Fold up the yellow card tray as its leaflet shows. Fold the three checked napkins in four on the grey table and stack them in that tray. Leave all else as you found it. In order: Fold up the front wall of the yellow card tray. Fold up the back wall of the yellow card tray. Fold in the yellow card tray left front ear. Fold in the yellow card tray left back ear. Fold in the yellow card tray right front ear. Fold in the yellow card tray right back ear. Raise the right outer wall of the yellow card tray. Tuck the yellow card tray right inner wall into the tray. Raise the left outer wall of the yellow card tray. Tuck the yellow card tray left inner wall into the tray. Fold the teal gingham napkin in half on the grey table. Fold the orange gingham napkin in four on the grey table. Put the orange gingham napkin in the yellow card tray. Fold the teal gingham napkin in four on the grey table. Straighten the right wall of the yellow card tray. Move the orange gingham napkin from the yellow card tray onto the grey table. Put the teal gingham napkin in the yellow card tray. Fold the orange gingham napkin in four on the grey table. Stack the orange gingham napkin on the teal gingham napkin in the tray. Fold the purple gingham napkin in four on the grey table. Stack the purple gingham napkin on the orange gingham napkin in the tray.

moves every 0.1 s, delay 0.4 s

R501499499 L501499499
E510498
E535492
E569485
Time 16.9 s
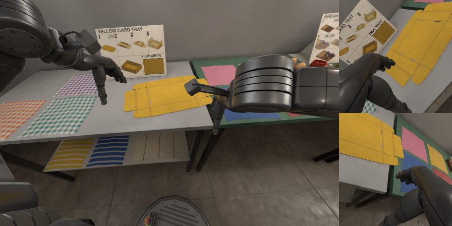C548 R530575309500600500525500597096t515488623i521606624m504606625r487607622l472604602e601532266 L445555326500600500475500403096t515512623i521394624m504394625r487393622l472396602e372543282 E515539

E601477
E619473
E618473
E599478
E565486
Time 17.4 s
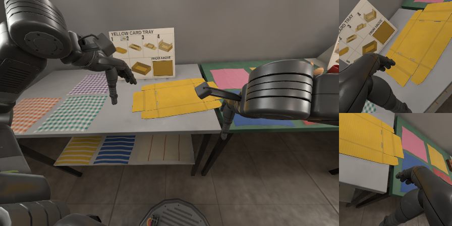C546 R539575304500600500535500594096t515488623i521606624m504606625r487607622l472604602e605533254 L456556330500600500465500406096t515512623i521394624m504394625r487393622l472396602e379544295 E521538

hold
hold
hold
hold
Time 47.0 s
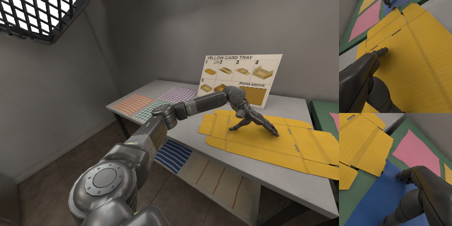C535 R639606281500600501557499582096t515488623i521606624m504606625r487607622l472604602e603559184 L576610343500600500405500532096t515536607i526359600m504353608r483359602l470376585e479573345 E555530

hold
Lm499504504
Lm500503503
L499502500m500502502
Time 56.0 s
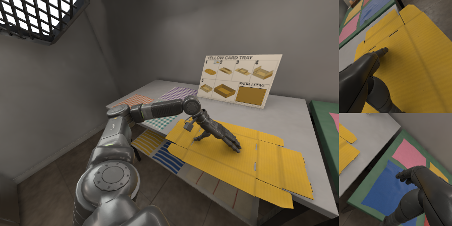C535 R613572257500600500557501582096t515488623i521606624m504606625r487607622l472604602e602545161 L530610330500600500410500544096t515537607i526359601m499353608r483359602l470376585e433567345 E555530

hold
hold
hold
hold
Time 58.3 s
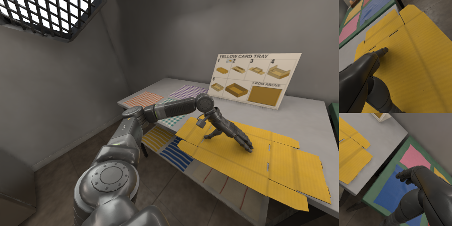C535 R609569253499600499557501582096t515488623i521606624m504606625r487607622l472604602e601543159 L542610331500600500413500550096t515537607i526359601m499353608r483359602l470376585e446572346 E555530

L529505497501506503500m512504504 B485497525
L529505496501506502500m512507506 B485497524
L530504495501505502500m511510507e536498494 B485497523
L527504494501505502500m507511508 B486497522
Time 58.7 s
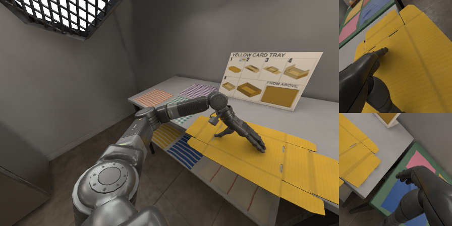C535 R609569253499600499557501582096t515488623i521606624m504606625r487607622l472604602e601543158 L555610330499600500417500556096t515537607i526359601m499353608r483359602l470376585e461575347 E555530

L526504494501505502500m503513510 B487497521
L523505495501505502500 B488497520
L521504495502505502500 B489498518
L518505496502505502500 B490498516
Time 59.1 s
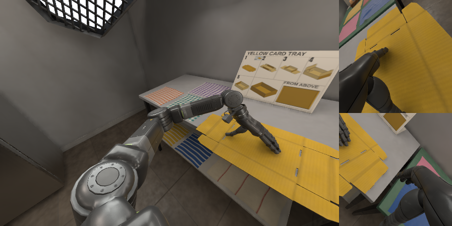C535 R609569253499600499557501582096t515488623i521606624m504606625r487607622l472604602e601543158 L568610329499600500421499561096t516537607i526359601m508352607r483359602l470376585e475576345 E555530

L515505496 B491498514
L511505497502503502500m491502502 B493499511
L508505498m488503503 B495499508
L505505499m488505505 B497499505
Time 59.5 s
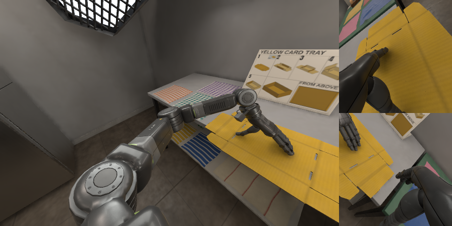C535 R609569253499600499557501582096t515488623i521606624m504606625r487607622l472604602e601543158 L578610327499600499425500566096t515537607i526359601m510353608r483359602l470376585e487575342 E555530

L503504500501501502500m488509507 B498499503
L501504500501500502500m493512510
L499505501m500514511
hold
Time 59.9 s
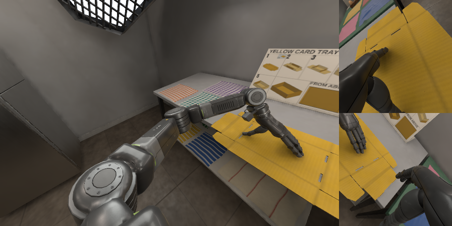C535 R609569253499600499557501582096t515488623i521606624m504606625r487607622l472604602e601543159 L583610326499600500427499569096t514536607i526359601m507352607r483359602l470376585e493574339 E555530

Lm511502502
Lm512503502
Lm512503502
Lm512506504
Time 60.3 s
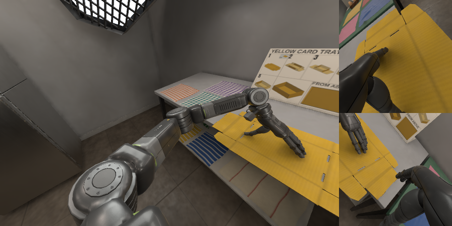C535 R609569253499600499557501582096t515488623i521606624m504606625r487607622l472604602e601543158 L585609325499600500428500570096t515537607i526359601m498353608r483359602l470376585e495574338 E555530

Lm508510507
Lm503513510
L497505500
E497500
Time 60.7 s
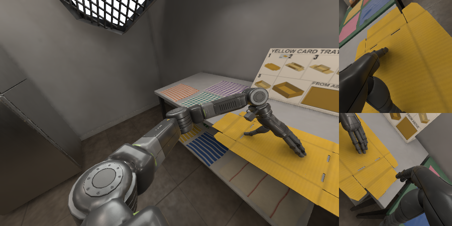C535 R609569253499600499557501582096t515488623i521606624m504606625r487607622l472604602e601543158 L585610326499600500427499569096t516537607i526359601m506351606r483359602l470376585e494574338 E555530

E480502
E450506
E415510
E386514
E369516
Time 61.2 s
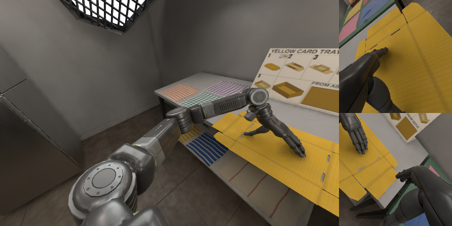C535 R609569253499600499557501582096t515488623i521606624m504606625r487607622l472604602e601543158 L585610326499600500427499568096t516537607i526359601m510353607r483359602l470376585e494574338 E555530

E369516
E386514
E418510
hold
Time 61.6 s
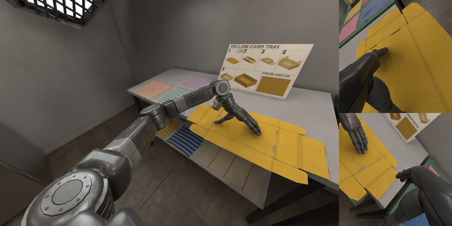C539 R596567285499600499532501595096t515488623i521606624m504606625r487607622l472604602e615542191 L553608347499600500411499545096t516537607i526359601m510353607r483359602l470376585e463573334 E539532

hold
hold
hold
hold
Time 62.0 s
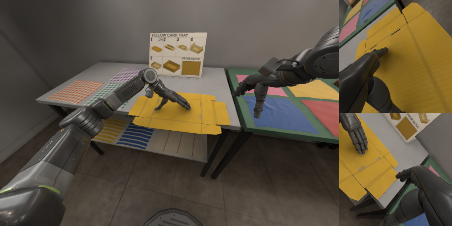C545 R555565327500600499483501599096t515488623i521606624m504606625r487607622l472604602e616540254 L488606361499600499400499498096t516537607i526359601m510353607r483359602l470376585e414571307 E510535

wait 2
R499499499
R497500498500500501500
R493500497499501504500
R488502495497502508500
R482502493495502511500e500500500
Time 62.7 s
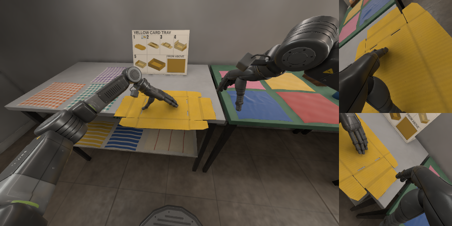C545 R548565331500600499476501597096t515488623i521606624m504606625r487607622l472604602e614540262 L478606361499600499400499490096t516537607i526359601m510353607r483359602l470376585e408571301 E506536

R477503490494503514500
R473502487492504517500e501500499
R469503484490506520500e502504499 Lm493502503
R466501482487507524500e501503499 L497506498m488504505
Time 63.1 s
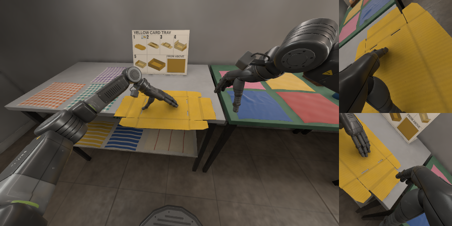C545 R544566330493600496478502597096t515488623i521606624m504606625r487607622l472604602e614541263 L478606361499600499400499490096t516537607i526359601m510353607r483359602l470376585e408571301 E506536

R463498480484509526500e501506500 Lm488505506
R462496477480510528500e502506499 Lm488508508
R461492476476512530500e502506499 Lm490513510
R461488476472513532500e502504498 Lm492510508
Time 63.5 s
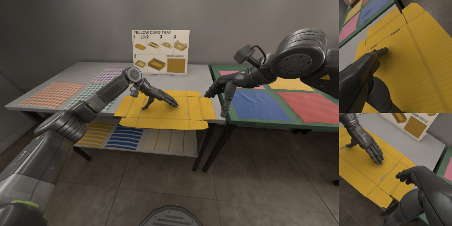C545 R534567325472595488482507598096t515488623i521606624m504606625r487607622l472604602e614541262 L478606361499600499400499490096t515537607i526359601m509352607r483359602l470376585e408571301 E506536

R463484477468515533500e502504498
R465479478463516534500e502505498 L498506499
R469476480458517534500e501506499
R473472485454517534500e502508499
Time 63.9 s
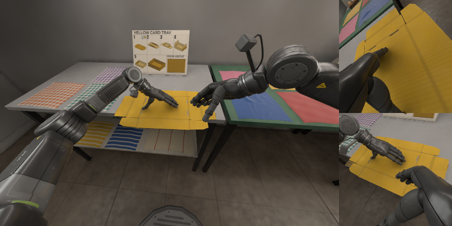C545 R518565316436572472489527596096t515488623i521606624m504606625r487607622l472604602e615543262 L478606360499600499400499492096t515537607i526359601m500351607r483359602l470376585e409571301 E506536

R478471491450518533500e501507500
R482470497446518533500e500506501
R487470503443517533500e498504502
R491472510440516533500 L498505499
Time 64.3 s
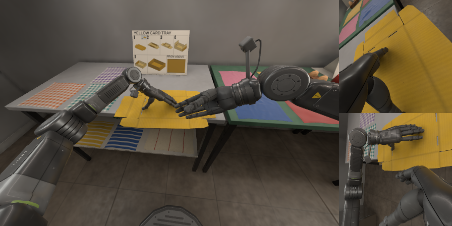C545 R502555307408519467486565575096t515488623i521606624m504606625r487607622l472604602e615545262 L478606361500600500400500492096t515537607i526359601m496352607r483359602l470376585e409571301 E506536

R495476516438516533500
R497481521436516533500
R499486524436515533500
R500492525436515533500
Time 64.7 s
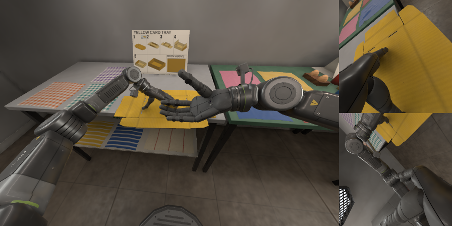C545 R495539308411455507456589513096t515488623i521606624m504606625r487607622l472604602e616546262 L478606361500600500400500492096t515537607i526359601m496352607r483359602l470376585e408571301 E506536

R500499523436515533500
R499506520437516532500
R498513515440516530500e486494515
R497520509442517528500e485491515
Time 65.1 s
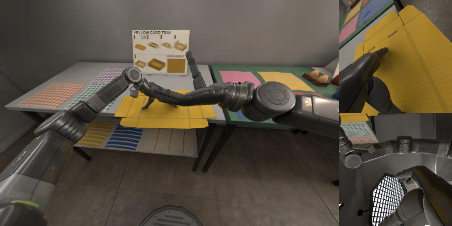C545 R495532319443455568419546463096t515488623i521606624m504606625r487607622l472604602e614546264 L478606361500600500400500492096t515537607i526359601m496352607r483359602l470376585e409571301 E506536

R498525502445518525500e485490514
R499529494447519521500e484493514
R500530488451520518500e484493513
R501530483455521515500e486490511
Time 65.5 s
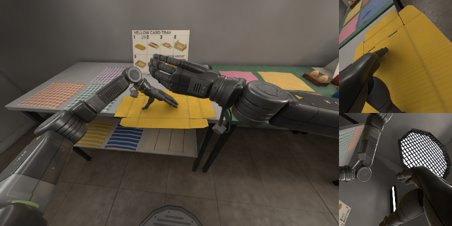C545 R496538328470510595407475474096t515488623i521606624m504606625r487607622l472604602e609545270 L478606361500600500400500492096t515537607i526359601m496352607r483359602l470376585e409571301 E506536

R502531479459521511500e484491511
R504529476463521508500e485492510
R506526474467521505500e486492509
R508522474471520503500
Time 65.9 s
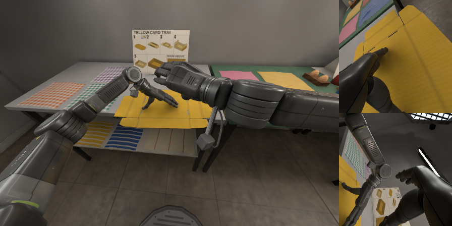C545 R496550325481561577417449520096t515488623i521606624m504606625r487607622l472604602e603542275 L478606360500600499400500492096t515537607i526359601m496352607r483359602l470376585e409571301 E506536

R509519474475519501500
R509516475479518499500
R509513477482516498500
R509509481486513497500
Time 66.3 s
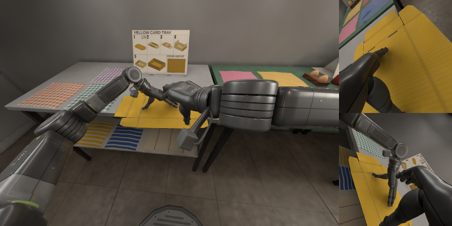C545 R498565314490592537439465571096t515488623i521606624m504606625r487607622l472604602e598538279 L478606360500600500400500492096t515537607i526359601m496352607r483359602l470376585e409571301 E506536

R508507484489510497500
R506505487492508497500
R505503491494506498500
R503501495
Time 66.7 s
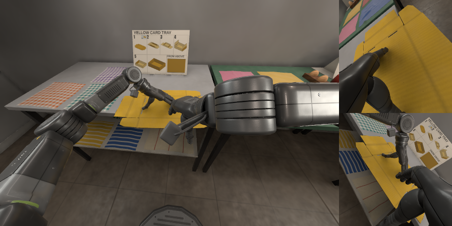C545 R502571303496599511458488590096t515488623i521606624m504606625r487607622l472604602e593536282 L478606360500600500400500492096t515537607i526359601m496352607r483359602l470376585e409571301 E506536

R501500498499501499500
hold
hold
hold
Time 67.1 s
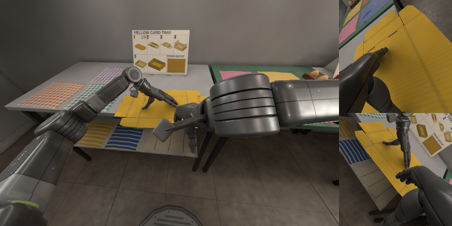C545 R504574298500600500468500595096t515488623i521606624m504606625r487607622l472604602e591534282 L478606360500600500400500492096t515537607i526359601m496352607r483359602l470376585e409571301 E506536

hold
Rt517508502i501507497m500504500r500501500
Rt548539497i502520490m500513498r499508497l499502499
Rt559569480i504529482m500533489r498521491l496506496
Rt538589460i505531476m500534485r497526486l492512490
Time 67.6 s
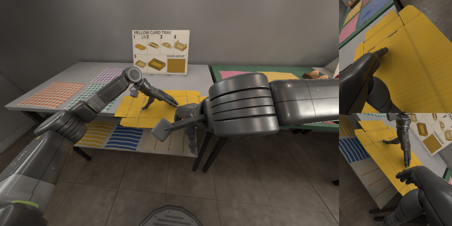C545 R505574298500600500468500595096t515488623i521606624m504606625r487607622l472604602e591534283 L478606360500600500400500492096t515537607i526359601m496352607r483359602l470376585e409571301 E506536

Rt496581454m500530481r496526482l491514488
Rt478552469m500514489r497516486l492513487
Rm500508492r498509491
Rt491507497i500503496m500504496r499505495
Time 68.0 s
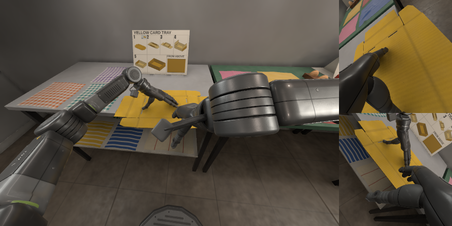C545 R505574298500600500468500595078t572536614i524629612m504630620r486622616l470608600e591534283 L478606360500600500400500492096t515537607i526359601m496352607r483359602l470376585e409571301 E506536

R500500499t496502500l499502497
R497505498t498501500l499502497
R494511497
R490517497
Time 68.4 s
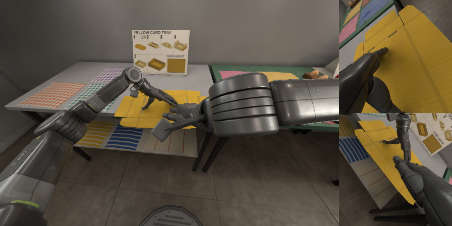C545 R504574298500600500468500595029t558603575i527641600m504651604r483643600l461621588e591534283 L478606360500600500400500492096t515537607i526359601m496352607r483359602l470376585e409571301 E506536

R487522496
R484527495500499501500
R483529494t501500500
R484530495
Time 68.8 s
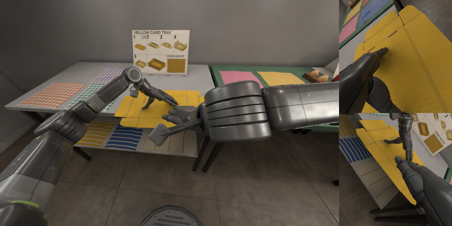C545 R503577297500600500468500595029t556604574i526641600m504654602r482645597l460620588e590535284 L478606361500600500400500492096t515537607i526359601m496352607r483359602l470376585e409571301 E506536

R485531495500499500500
R490533497t499500500
R495534498t498501500
R498535499
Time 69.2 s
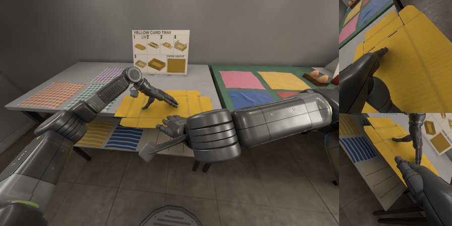C545 R497588296500600500467500594029t557604574i526641600m504654602r482645597l460620588e584540288 L478606360500600500400500492096t515537607i526359601m496352607r483359602l470376585e409571301 E506536

R500534499t499500500
R501533502e501520499
R501531507e502517498
R501521516e505510498
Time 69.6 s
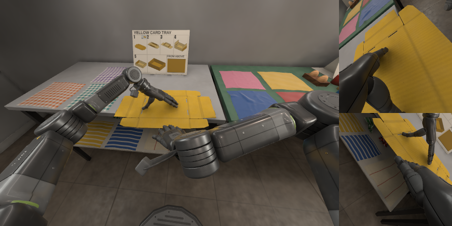C545 R493601295500600500466500594029t556604574i526641600m504654602r482645597l460620588e579549291 L478606360500600500400500492096t515537607i526359601m496352607r483359602l470376585e409571301 E506536

R501511523e506503498
R502503523e506500498
R501500518
R501499509
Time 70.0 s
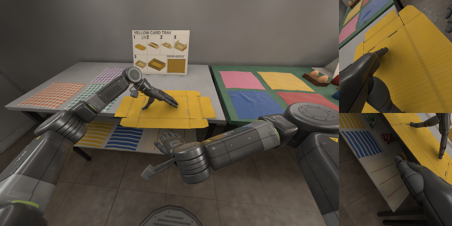C545 R493615297500600500466500594029t556604574i526641600m504654602r482645597l460620588e579557291 L478606361500600500400500492096t515537607i526359601m496352607r483359602l470376585e409571301 E506536

R500498504
hold
hold
R500491501
